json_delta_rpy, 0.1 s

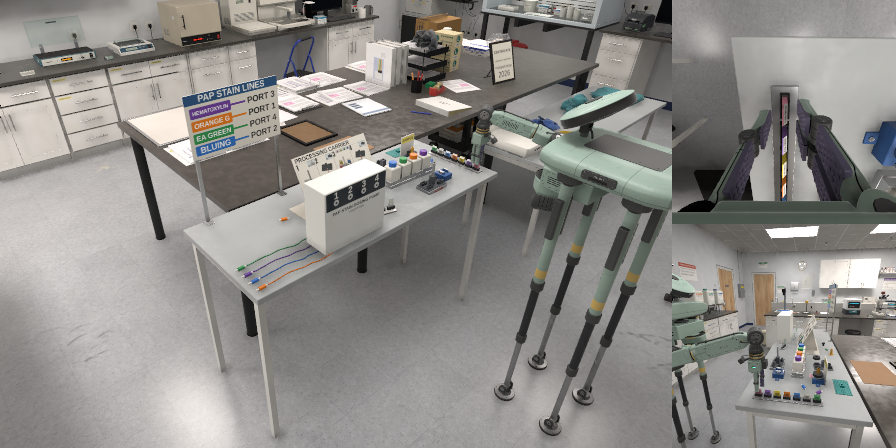R 719 -184 954, 0 0 -100, -6 100 0, 29. Base. Camera -598 1728 2023, 66 -50 -55, -61 -79 -1

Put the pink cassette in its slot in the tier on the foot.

{"arm": {"position": {"x": -0.2, "y": -0.1, "z": -6.9}, "grip": 0.13}}
